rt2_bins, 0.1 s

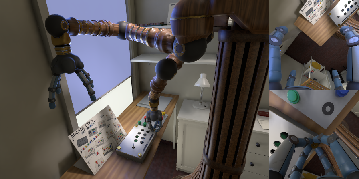R 370 -58 918, 0 0 -100, -98 18 0, 22, tips 0 -19 177, 18 -9 177, -5 23 179, -19 -4 177. L 526 488 1449, 0 0 -100, 0 -100 0, 195, tips 0 110 179, 110 0 179, 0 -110 179, -110 0 179. Base. Camera -27 914 1722, 45 -80 -39, -88 -47 -7

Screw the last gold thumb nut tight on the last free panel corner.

0 128 128 128 128 128 128 205 128 125 129 130 131 129 129 129 128 125 129 129 128 128 128 128 128 128 0 128 128 128 128 128 128 128 128 128 128 128 128 128 128 128
